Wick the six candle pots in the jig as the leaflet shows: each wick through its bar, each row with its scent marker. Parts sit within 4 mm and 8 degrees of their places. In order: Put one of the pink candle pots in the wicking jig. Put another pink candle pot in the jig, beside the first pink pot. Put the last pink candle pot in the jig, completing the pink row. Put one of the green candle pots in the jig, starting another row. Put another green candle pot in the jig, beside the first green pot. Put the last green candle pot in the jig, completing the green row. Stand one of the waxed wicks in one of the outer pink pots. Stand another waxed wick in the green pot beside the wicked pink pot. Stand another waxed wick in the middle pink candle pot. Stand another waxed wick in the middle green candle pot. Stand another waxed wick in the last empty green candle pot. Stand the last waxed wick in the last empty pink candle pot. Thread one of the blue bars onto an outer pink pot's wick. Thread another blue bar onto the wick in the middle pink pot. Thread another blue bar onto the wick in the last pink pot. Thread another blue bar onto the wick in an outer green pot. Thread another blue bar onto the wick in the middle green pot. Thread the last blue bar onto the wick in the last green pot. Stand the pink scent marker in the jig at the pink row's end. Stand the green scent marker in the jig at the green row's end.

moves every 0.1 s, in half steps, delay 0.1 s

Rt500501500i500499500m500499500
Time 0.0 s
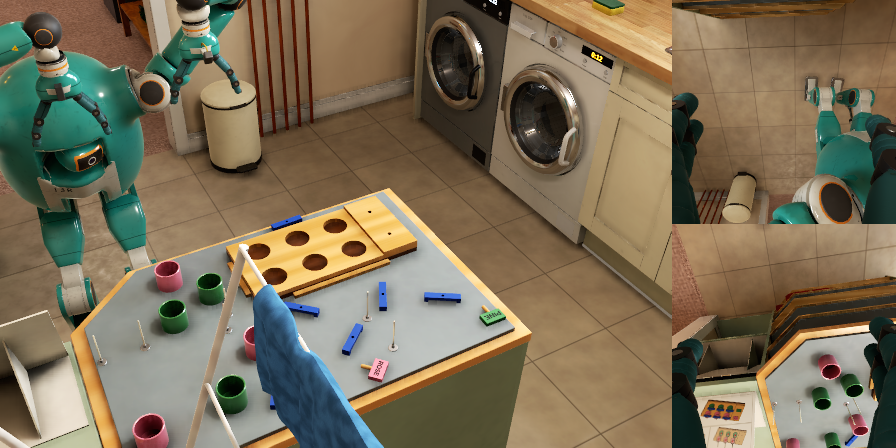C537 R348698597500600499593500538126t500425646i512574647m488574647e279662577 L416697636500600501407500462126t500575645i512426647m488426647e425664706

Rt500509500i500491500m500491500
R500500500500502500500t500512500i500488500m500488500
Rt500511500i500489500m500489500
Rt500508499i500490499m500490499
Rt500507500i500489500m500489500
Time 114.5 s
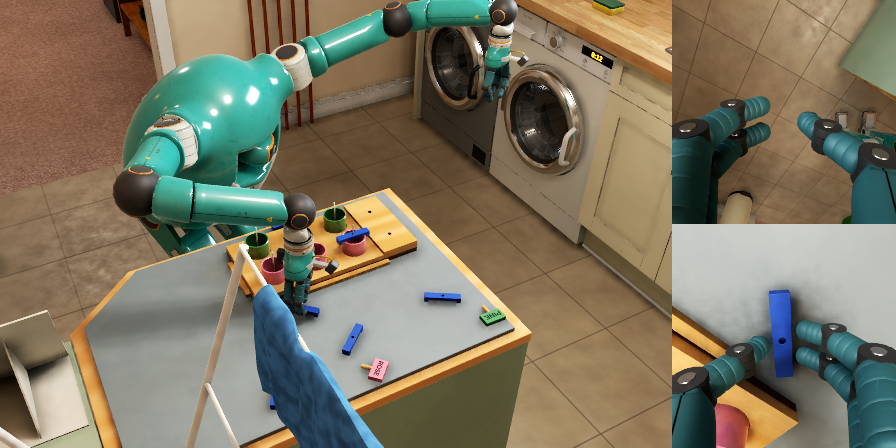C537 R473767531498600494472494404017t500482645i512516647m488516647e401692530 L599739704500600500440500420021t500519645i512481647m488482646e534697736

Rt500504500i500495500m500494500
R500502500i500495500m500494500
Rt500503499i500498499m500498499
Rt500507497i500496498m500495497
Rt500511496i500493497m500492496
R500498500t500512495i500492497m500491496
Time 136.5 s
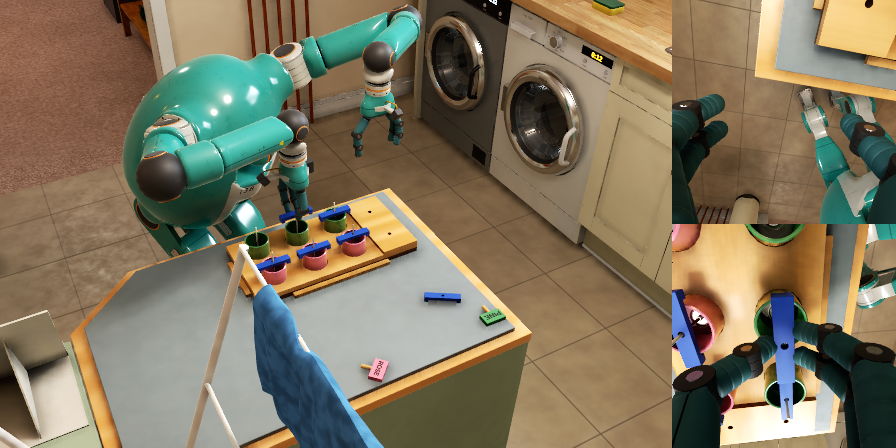C537 R469747586499600508454493589011t500486645i512514646m488514647e412687533 L517739642500600500417500444091t500554646i512446647m488446647e537690713

R499530498
R499528498e504504501
R500522500t500509497m500490496
R500512500
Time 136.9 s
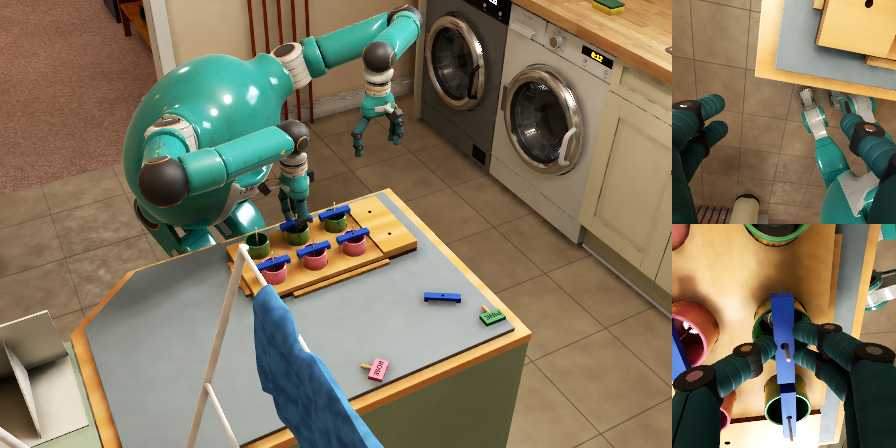C537 R469753585498600508454493589011t500486645i512514646m488514647e413688533 L517739642500600500417500444091t500554646i512446647m488446647e537690713

R500504500
hold
hold
Rt500505498i500496498m500496498
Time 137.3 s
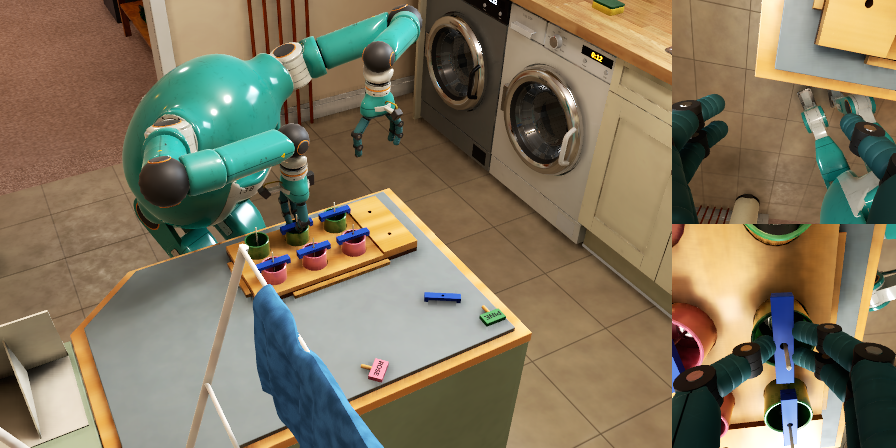C537 R469754585499600508454492589012t500485645i512514646m488514646e413688533 L517739642500600500417500444091t500554646i512446647m488446647e537690713

R500498500t500501500i500500501m500500501
R500494500t500499500i500502500m500502500
R500490500t500497500i500503500m500503500
R500478500t500496499i500504499m500504499
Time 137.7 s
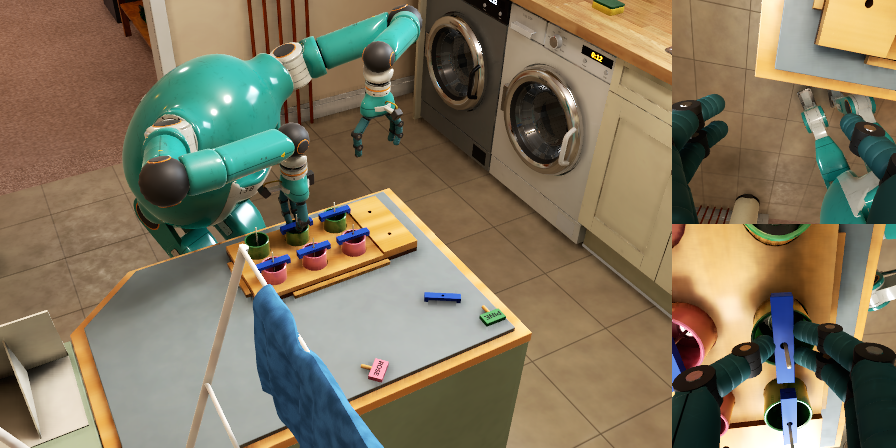C537 R469753585499600508454493589015t500484646i512516647m488515647e413688533 L517739642500600500417500444091t500554646i512446647m488446647e537690713

R500466500t500491500i500508500m500508500
R502450499
R502444499
R500452500t500498500
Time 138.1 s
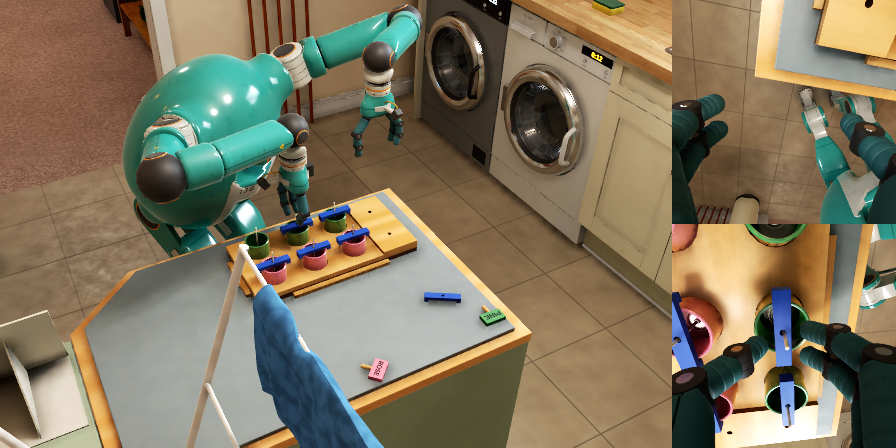C537 R469745585499600508454493589029t500476646i512522646m488522647e411685534 L517739642500600500417500444091t500554646i512446647m488446647e537690713

R500466500
R500482500
R500494500
hold
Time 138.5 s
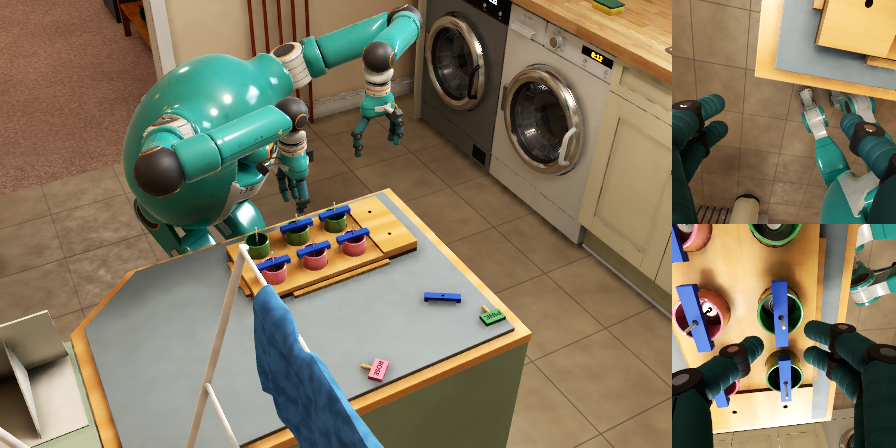C537 R469738585499600508454492589032t500475646i512524647m488523647e411684534 L517739642500600500417500444091t500554646i512446647m488446647e537690713

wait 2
B500499495
B500497485
B500495474
L499500498 B499493464
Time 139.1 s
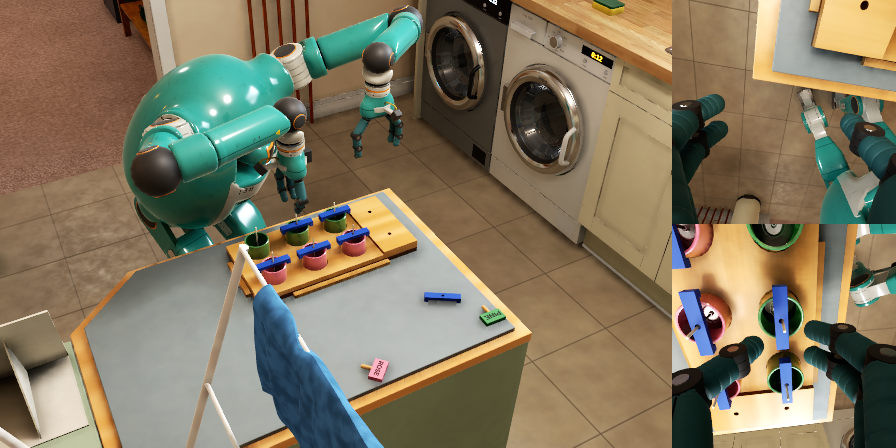C537 R466738583499600508457493590032t500475646i512524647m488523647e405684533 L516739639500600500415500447091t500554646i512446647m488446647e538690707

B499491455
B499490447
B499488439
B499487433
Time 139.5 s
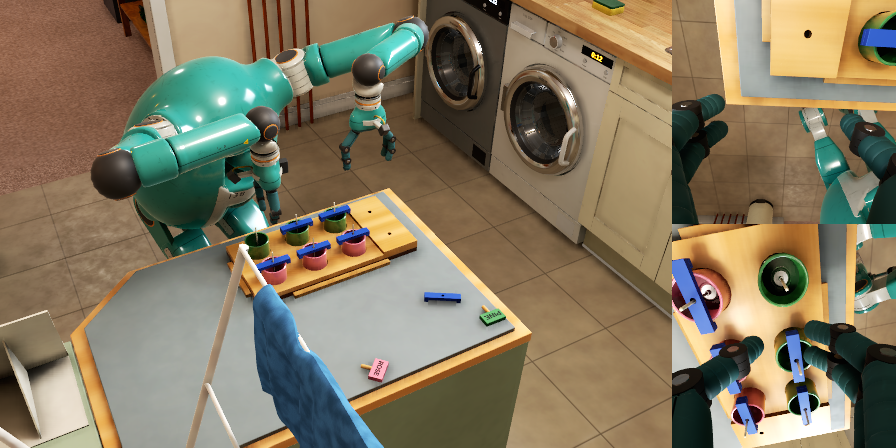C537 R450738573500600508470492595032t500475646i512524647m488523647e381684532 L508739621500600500409500459091t500554646i512446647m488446647e540690683

B498486427
B498486424
B498485421
B498484419
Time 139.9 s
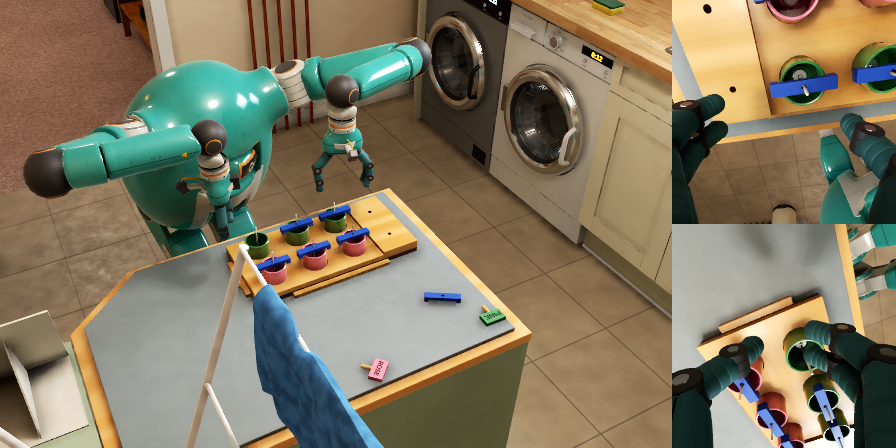C537 R424738562502600508492492599032t500475646i512524647m488523647e347684538 L490739596500600500402500480091t500554646i512446647m488446647e536690649

B498484419
B498485422
B499486426
B499487430
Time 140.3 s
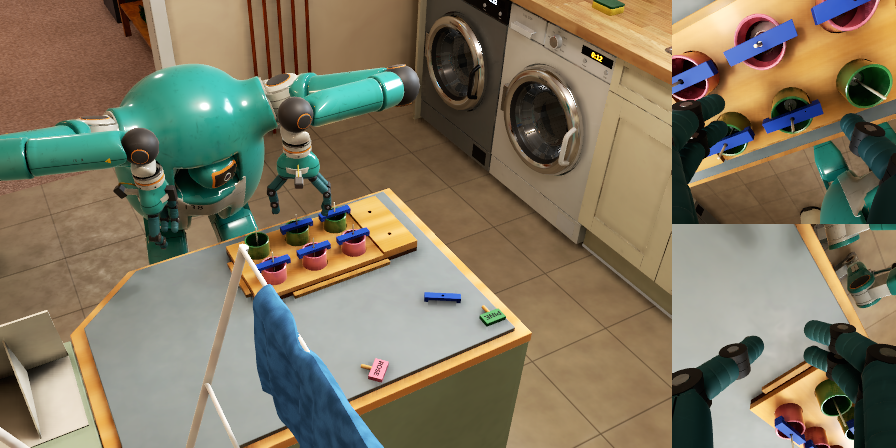C537 R393739556504600507516492598032t500475646i512524647m488523647e313684551 L466739573500600500400500504091t500554646i512446647m488446647e523690615

B499488435
B499489442
B499491451
B499492460
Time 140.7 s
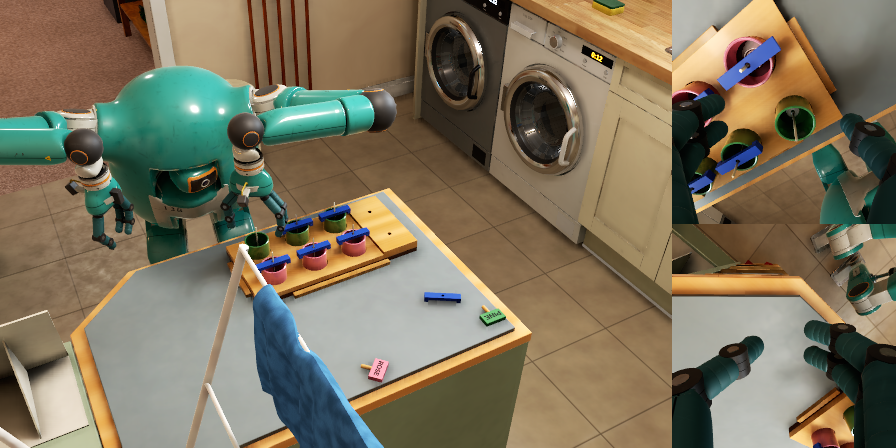C537 R369739557505600506534492594032t500475646i512524647m488523647e290684566 L444739560500600500403500523091t500554646i512446647m488446647e508690592

B499494469
B500496479
B500498490
hold
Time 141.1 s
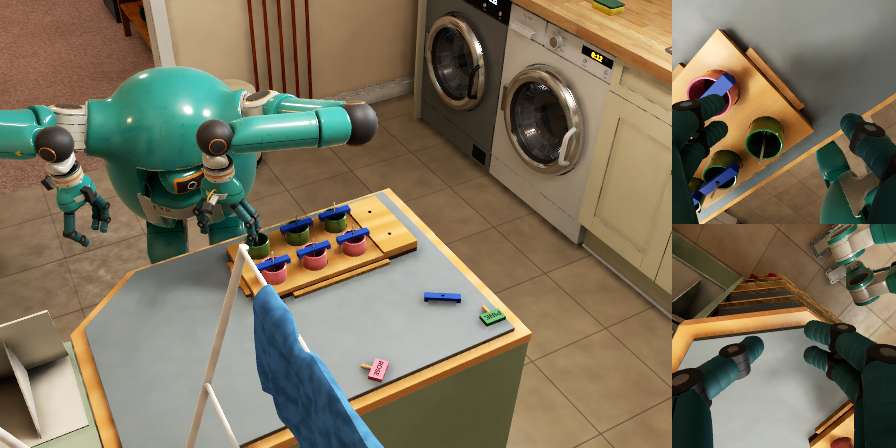C537 R358738559505600506541492591032t500475646i512524647m488523647e282684573 L433739556500600500405500531091t500554646i512446647m488446647e502690584

hold
hold
hold
L518500496500496500500t500497500i500501500m500501500
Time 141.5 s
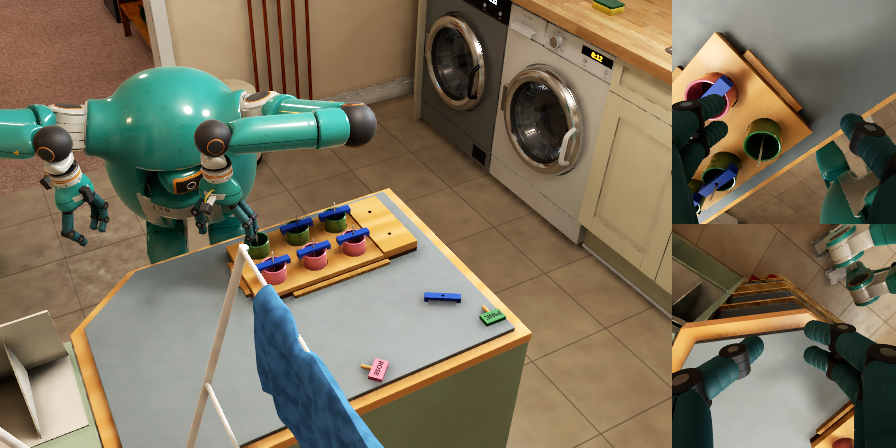C537 R359738559505600506541492591032t500475646i512524647m488523647e283684573 L433739556500600500405500531091t500554646i512446647m488446647e502690584

L538500494500490500500t500489500i500510500m500510500
L562500490500482500500t500487500i500512500m500512500
L580500489500474500500t500490500i500512500m500512500
L592500485502468499500i500512500m500512500
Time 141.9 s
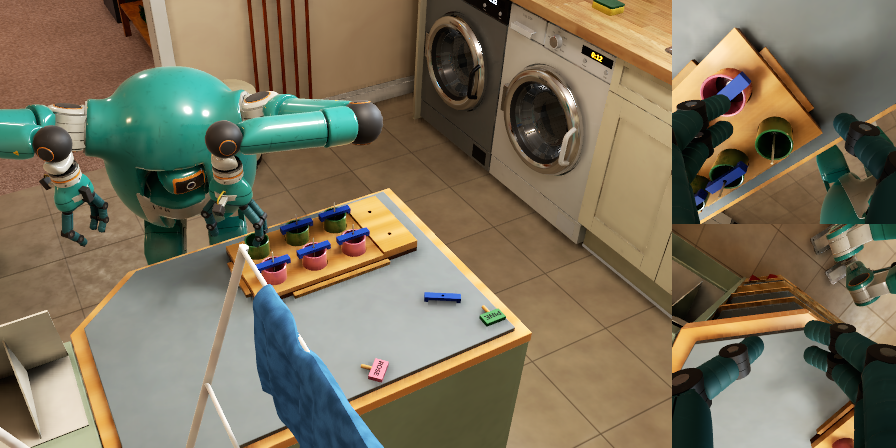C537 R359738559505600506541492591032t500475646i512524647m488523647e283684573 L443739555500600500402500521072t500544646i512455647m488455647e509692592

L600500485502464499500t500498500i500512500m500512500
L602500484502460499500t500497500i500512500m500512500e538504559
L602500484502456499500t500492500i500512500m500512500e530500555
L602500484501454497500t500489500i500505500m500505500
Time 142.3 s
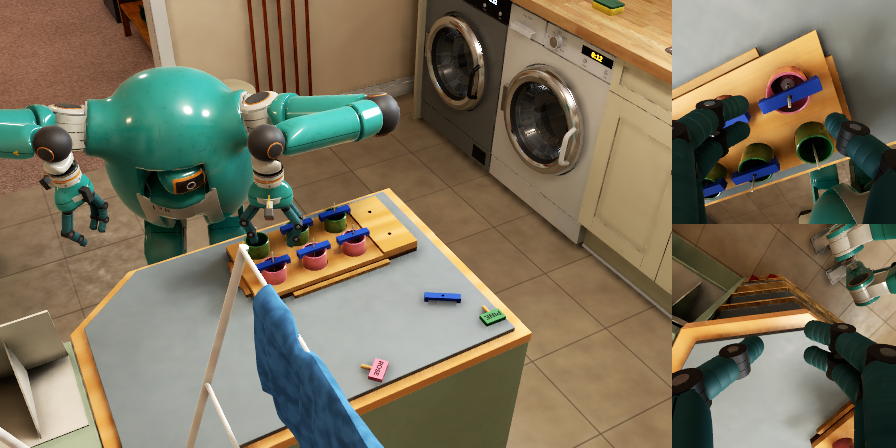C537 R359738559505600506541492591032t500475646i512524647m488523647e283684573 L464739551500600502400500493055t500541646i512468647m488468647e517693604

L602500484501454497500t500488500i500505500m500505500
L602500484501452497500t500498500i500502500m500502500
L603500486501450497500t500497499i500506499m500506499
L602500484501450497500t500495500i500503500m500503500
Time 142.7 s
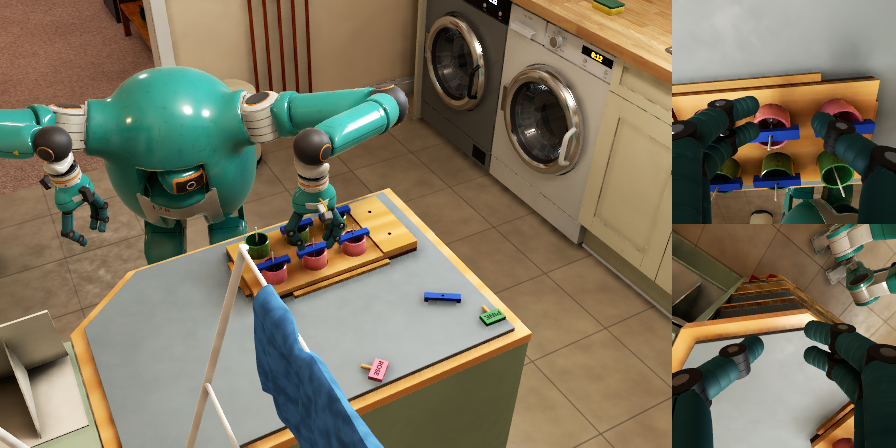C537 R359738559505600506541492591032t500475646i512524647m488523647e283684573 L487739548500600503409501458040t500531646i512474647m488474647e521694612

L602502484501450497500t500494499
L602504484501450497500t500491498i500504499m500504499
L602506484501450496500t500499500i500501500m500501500
L602510484501452496500t500500501i500499500m500499500
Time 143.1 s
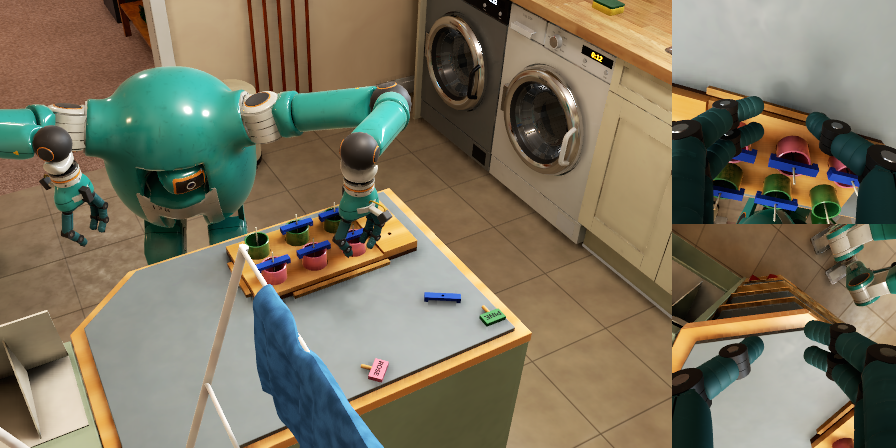C537 R359738559505600506542492591032t500475646i512524647m488523647e283684573 L509739545500600504431503428029t500524645i512478646m488478646e523696614

L600514485501454497500t500502501e497500490
L600522485501456497500
L598528483501458496500
L592542485501460496500
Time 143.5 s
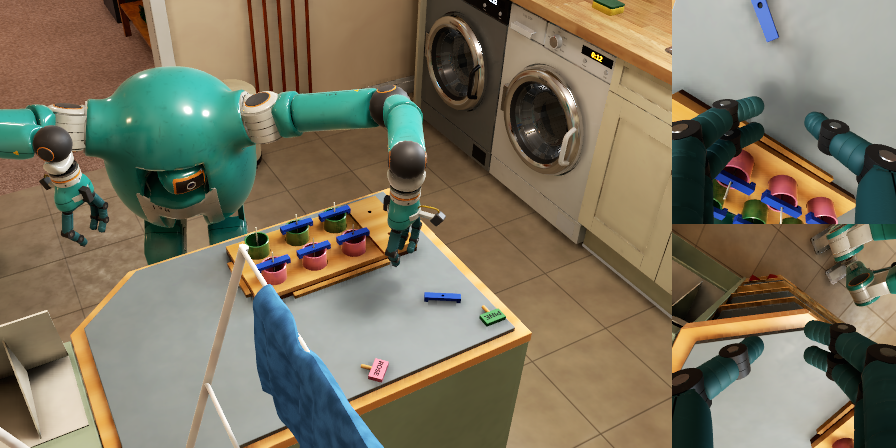C537 R359738559505600506542492591032t500475646i512524647m488523647e283684573 L531743541500600505460505409032t500525646i512476646m488476646e522697611

L582552486501464496500
L564560490501470496500
L542562493499476498500
L522550495499484498500
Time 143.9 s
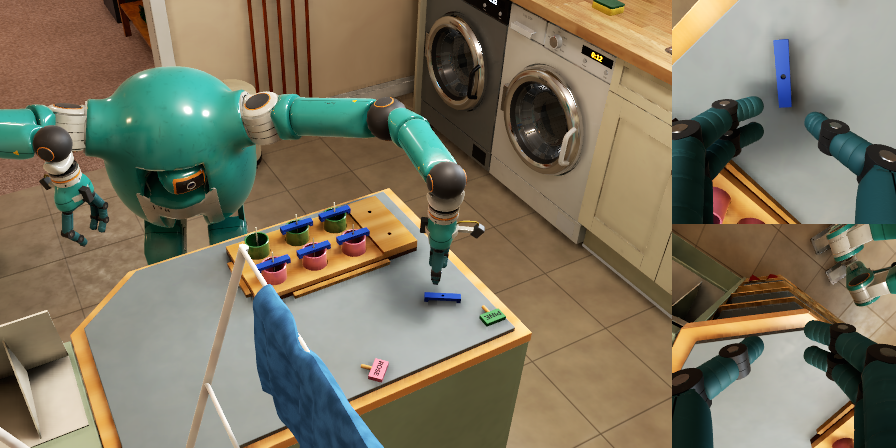C537 R359738559505600506542492591032t500475646i512524647m488523647e283684573 L546755539500600506484506401032t500525646i512476646m488476646e520702605

L510534497499490498500
L502518499
L500506500
hold
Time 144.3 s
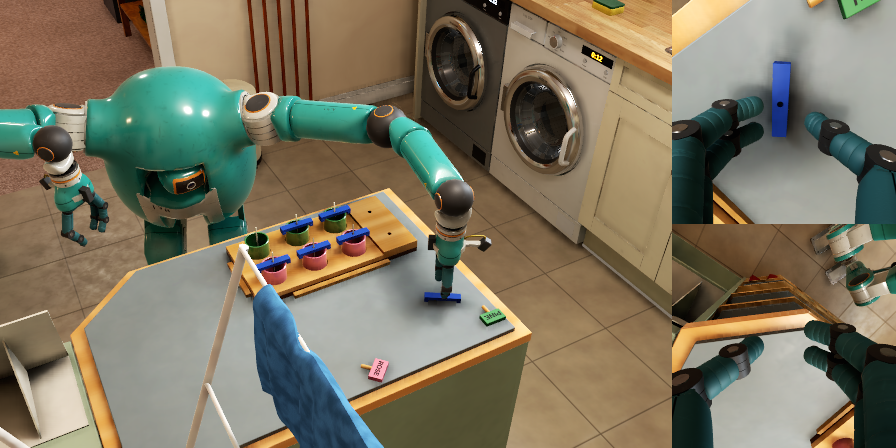C537 R359738559505600506541492591032t500475646i512524647m488523647e283684573 L549761539500600506491506401032t500525646i512476646m488476646e520704604

hold
L499510504t500495500i500505500m500505500
L499520509500498500500
L501526508t500495500
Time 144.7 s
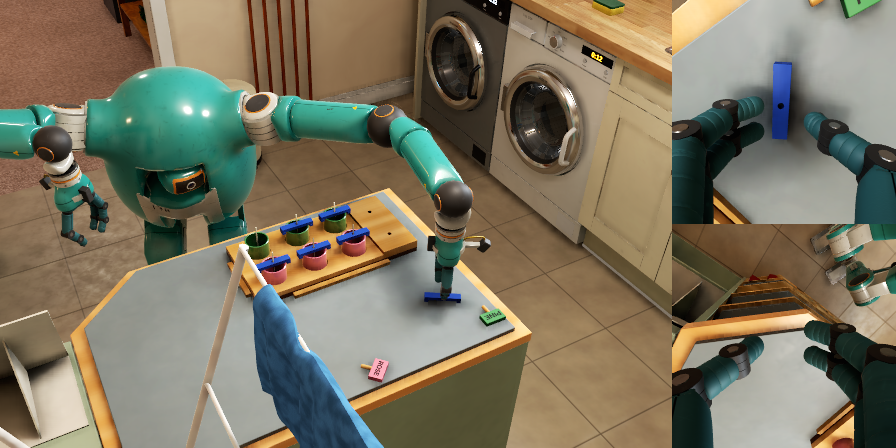C537 R359738559505600506541492591032t500475646i512524647m488523647e283684573 L548763539501600506491506401026t500522646i512479646m488479646e521704606

L501528504t500495500i500505500m500505500
L501526502t500495500i500505500m500505500
L500520500t500495500
L500514500t500495500i500505500m500505500
